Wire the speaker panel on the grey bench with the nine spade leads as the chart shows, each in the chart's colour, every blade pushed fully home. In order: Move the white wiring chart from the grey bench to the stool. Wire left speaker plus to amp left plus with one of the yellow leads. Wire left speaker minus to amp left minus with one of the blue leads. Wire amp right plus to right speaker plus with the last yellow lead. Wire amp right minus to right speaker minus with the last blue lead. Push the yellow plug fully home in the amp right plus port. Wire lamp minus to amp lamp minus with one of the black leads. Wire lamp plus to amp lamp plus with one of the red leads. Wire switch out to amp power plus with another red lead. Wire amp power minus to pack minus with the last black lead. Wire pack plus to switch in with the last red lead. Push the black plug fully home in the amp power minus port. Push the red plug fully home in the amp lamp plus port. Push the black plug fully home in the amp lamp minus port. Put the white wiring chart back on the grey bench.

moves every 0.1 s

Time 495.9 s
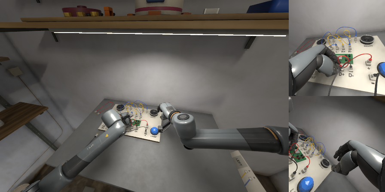C535 R526605353490589544484455588023t516527624i525567624m506566624r487540566e616553275 L475634356538592501525491404000t517463623i525441625m506453622r486457556e407613263 E500536

R548485510490504503500 L486465495t500511500i501492499m500485501r500501505
R553490514489504503500 L485457495t500507500m500486501r500501505
R555492515489505504500 L487452495499500501500i500498500m500492501r500501506
R556492516489505504500 L493449496r500501505
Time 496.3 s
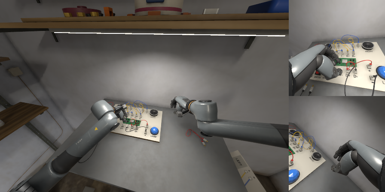C535 R548600358487594530492469595023t516527624i525567624m506566624r487540566e621541261 L469616354538593501525491404021t516472623i525433624m506436624r487459562e403609266 E500536

R554492515489504503500 L501450499500502501500t500501501m500498501r500501504
R549493513490504503500 L513457505500505504500
R542494511492504503500 L525466511501508507500r500500501
R530497509494503502500 L537477518501512510500
